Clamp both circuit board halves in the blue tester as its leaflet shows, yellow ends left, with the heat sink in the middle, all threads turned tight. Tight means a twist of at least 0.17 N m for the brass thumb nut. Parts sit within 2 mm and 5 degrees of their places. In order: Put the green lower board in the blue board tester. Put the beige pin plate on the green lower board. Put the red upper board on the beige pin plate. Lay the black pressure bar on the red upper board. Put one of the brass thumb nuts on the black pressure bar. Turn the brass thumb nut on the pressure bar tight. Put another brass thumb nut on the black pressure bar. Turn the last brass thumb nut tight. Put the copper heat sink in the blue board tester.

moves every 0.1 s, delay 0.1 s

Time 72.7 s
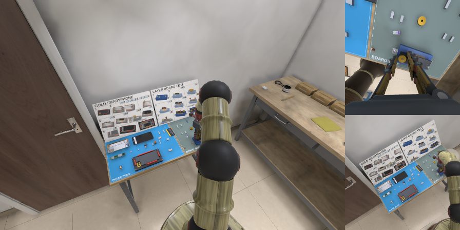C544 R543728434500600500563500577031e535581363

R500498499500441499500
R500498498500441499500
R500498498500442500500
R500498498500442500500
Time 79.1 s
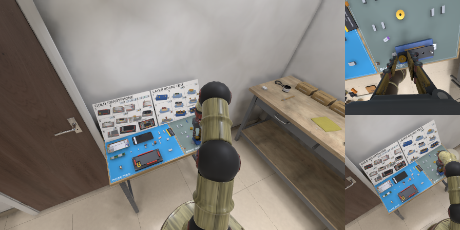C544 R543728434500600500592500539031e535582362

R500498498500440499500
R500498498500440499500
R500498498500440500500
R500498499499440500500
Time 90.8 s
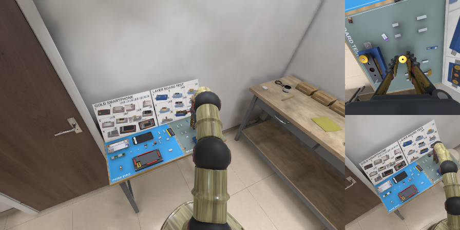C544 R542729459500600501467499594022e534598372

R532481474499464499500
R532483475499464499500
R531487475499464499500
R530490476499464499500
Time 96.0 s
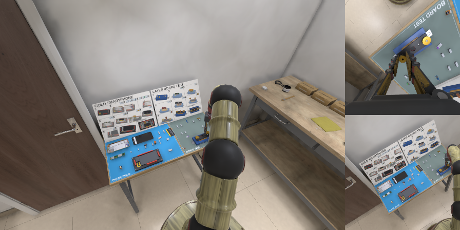C544 R563725442500600500402500519022e545586364

R499501499
R500501499
R500503498
R500504498
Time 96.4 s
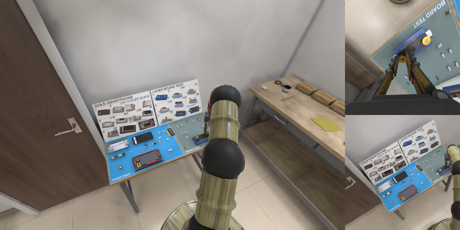C544 R563725443500600501402500519022e545587365

R500498499
hold
hold
hold
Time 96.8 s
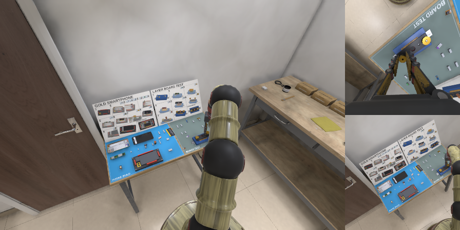C544 R563725443500600500402500519022e545587365

hold
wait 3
R500497498
R500497497
hold
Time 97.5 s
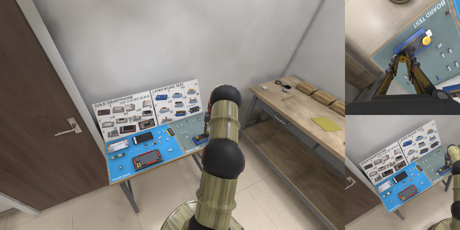C544 R563725442500600500402500519022e545586364

R500500498
R500502498
R500503498
R500504498
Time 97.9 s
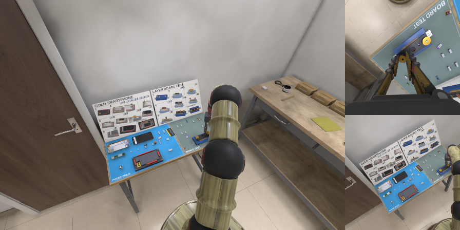C544 R563725442500600501402500519022e545586364

R500498499
hold
hold
hold
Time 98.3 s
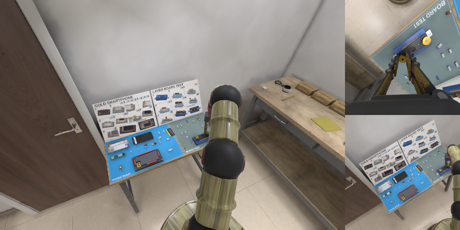C544 R563725442500600500402500519022e545586364

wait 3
R500498498
R500497498
hold
R499497498
R498499498
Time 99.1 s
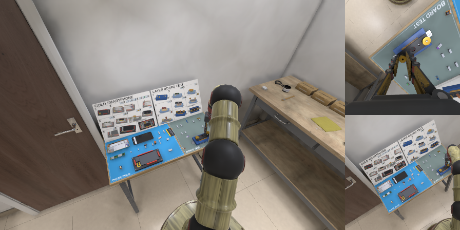C544 R563725442500600500402500519022e545586364

R499501498
R500502499
R500503499
R500505499
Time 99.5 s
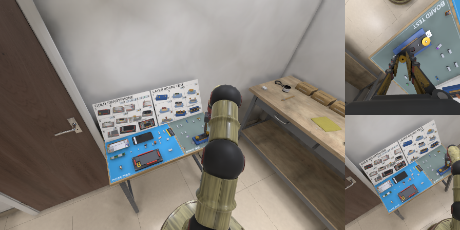C544 R563725442500600501402500519022e545586365

R500498499
hold
hold
hold
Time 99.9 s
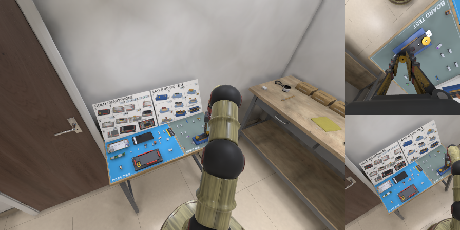C544 R563725442500600500402500519022e545586364

hold
hold
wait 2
R500497499
R502497499
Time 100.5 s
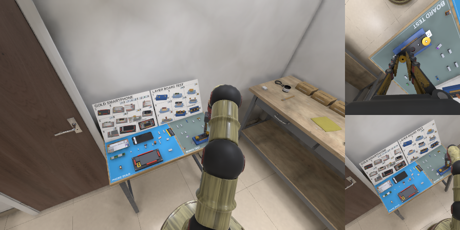C544 R563725442500600500402500519022e545586364

hold
R502500498
R500501498
R500503499
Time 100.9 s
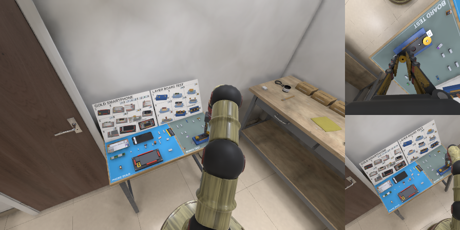C544 R564725442500600501402500519022e545586364

R500498499
hold
hold
hold
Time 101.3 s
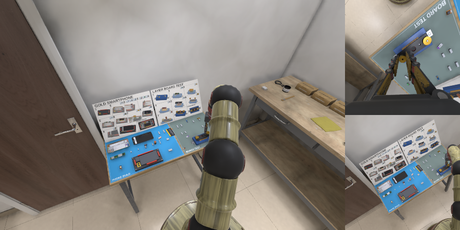C544 R564725442500600500402500519022e546587364

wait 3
R500497498
R499497498
R498497500
R497498500
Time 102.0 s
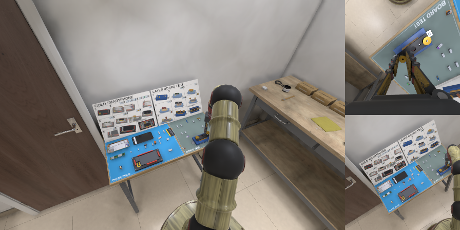C544 R563725442500600500402500519022e545586364

R498499500
R499501499
R500502499
R500503498
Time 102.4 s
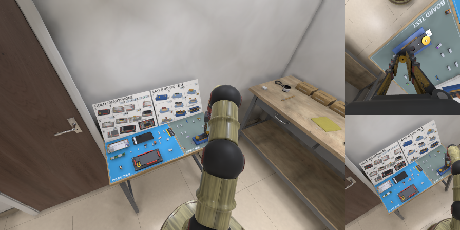C544 R563725443500600500402500519022e545587364

R500505498
R500498499
hold
hold
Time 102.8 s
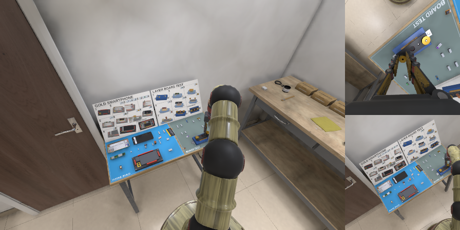C544 R563725443500600500402500519022e545587365

hold
hold
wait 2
R500497498
R501497497
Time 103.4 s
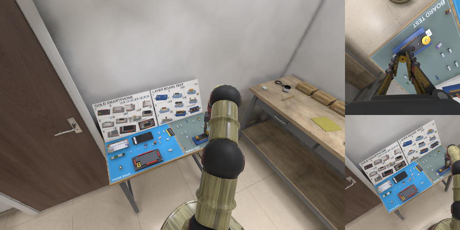C544 R563725443500600500402500519022e545587364

R502497497
R503498498
hold
R501499499
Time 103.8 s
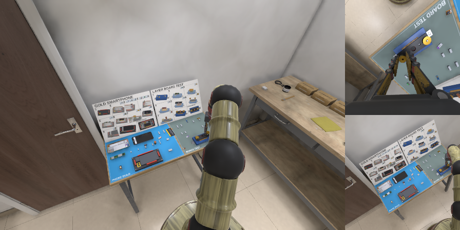C544 R564725443500600500402500519022e546587364

R500500498
R500500498
R499501498
R499503498
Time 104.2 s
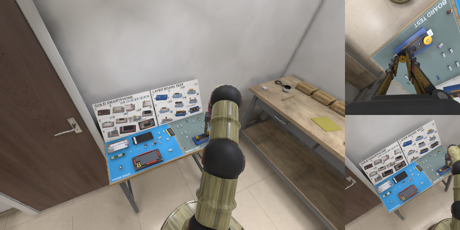C544 R564725443500600501402500519022e546587364

R500504498
R500503498
R500502498
R500501498
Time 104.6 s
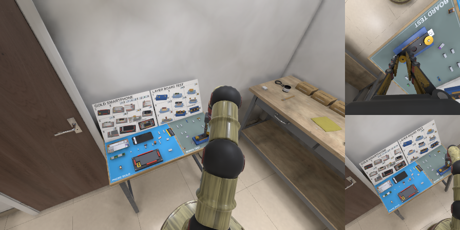C544 R564728442500600501402500519022e546588365

hold
hold
R500500498500523500500
R500500498500546500500
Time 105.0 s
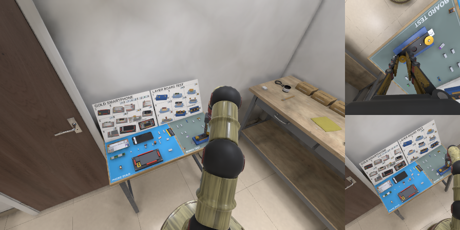C544 R564728443500600501404500528022e546588365

R500500498500559501500
R500500498500559501500
R500500498500560501500
R500500498501560501500
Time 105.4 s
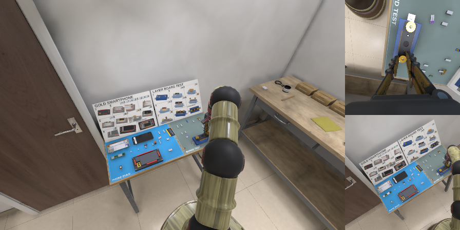C544 R564728443500600500445500584022e546588365

R500500498501560501500
R501500497501560501500
R501500497500561501500
R501500497500561501500
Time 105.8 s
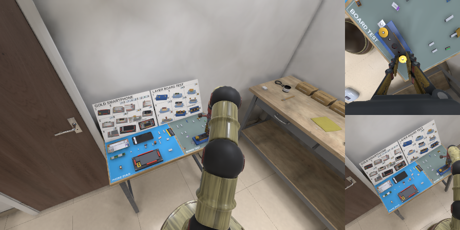C544 R564728443500600501524499597022e546588365

R501500497500560500500
R501500497500560500500
R501500497500560500500
R501500497500558501510
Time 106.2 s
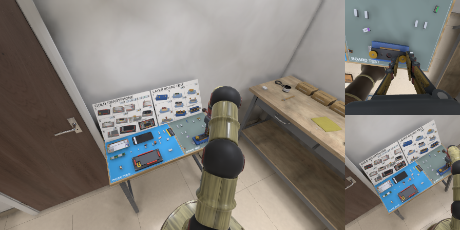C544 R564728443500600501592500539022e546588365

R501500496500543501509
R501500496500524500500
R501500496499504499500
R501500496499489499500
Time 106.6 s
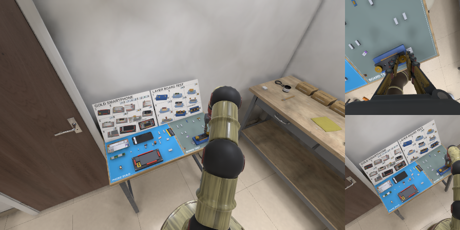C544 R564728442500600501600500501026e546588365

R500498499500470500500
R500497500500453500500
R499498499500444499500
R500498499500442499500
